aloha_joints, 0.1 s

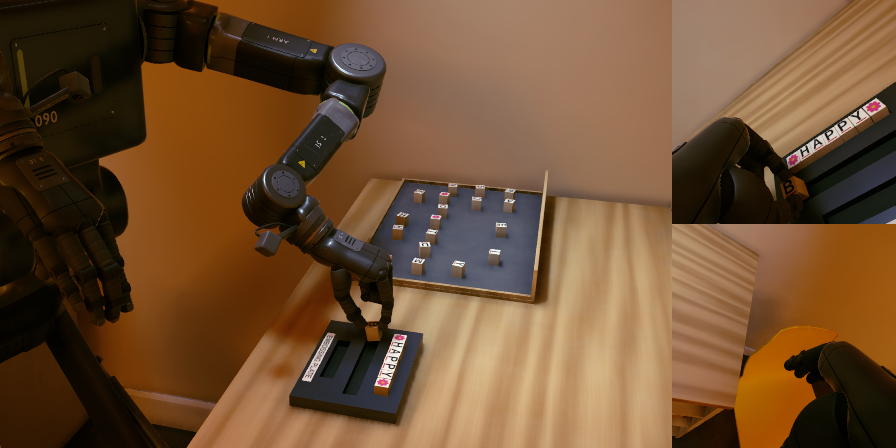R joints 81 68 -66 131 -116 86 -119, 413 -251 244, 0 0 -100, 100 0 0, 96, tips 15 -12 123, 21 106 124, 4 106 125, -13 107 122, -28 104 102. L joints 76 32 -104 108 22 -88 111, 502 141 44, 20 8 -98, -90 -37 -21, 5, tips 15 -32 124, 16 -60 125, 6 -44 63, -10 -42 56, -22 -41 52. Torso joints 308. Base. Camera 1027 -663 619, -54 74 -41, 81 59 0
[1.331, 0.560, -1.817, 1.879, 0.387, -1.542, 1.929, 0.05, 0.015, -0.032, 0.124, 0.016, -0.060, 0.125, 0.006, -0.044, 0.063, -0.010, -0.042, 0.056, -0.022, -0.041, 0.052, 1.409, 1.181, -1.148, 2.291, -2.031, 1.494, -2.080, 1.00, 0.015, -0.012, 0.123, 0.021, 0.106, 0.124, 0.004, 0.106, 0.125, -0.013, 0.107, 0.122, -0.028, 0.104, 0.102, 0.308, 0.000, 0.000, 0.000]

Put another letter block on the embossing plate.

[1.324, 0.562, -1.816, 1.883, 0.388, -1.542, 1.931, 0.00, 0.017, -0.046, 0.120, 0.018, -0.047, 0.121, 0.006, -0.044, 0.063, -0.010, -0.043, 0.056, -0.021, -0.041, 0.052, 1.409, 1.181, -1.148, 2.291, -2.031, 1.494, -2.080, 1.00, 0.015, -0.012, 0.123, 0.021, 0.106, 0.124, 0.004, 0.106, 0.125, -0.013, 0.107, 0.122, -0.028, 0.104, 0.102, 0.308, 0.000, 0.000, 0.000]
